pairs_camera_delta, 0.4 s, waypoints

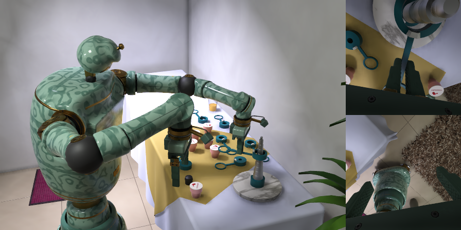R 23 169 1090, 2 91 42, -24 41 -88, 110. L 274 144 1475, 1 90 43, -40 40 -83, 9. Base. Camera 928, -2 -90 -43

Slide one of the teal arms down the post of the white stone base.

R: position x=-1 y=+0 z=+0 rotation rx=+0.5 ry=+0.1 rz=-0.1 | L: position x=+1 y=+51 z=+24 rotation rx=-0.2 ry=-0.2 rz=-0.7 grip=-9 | base forward=+0 left=+0 turn_left=+0.0
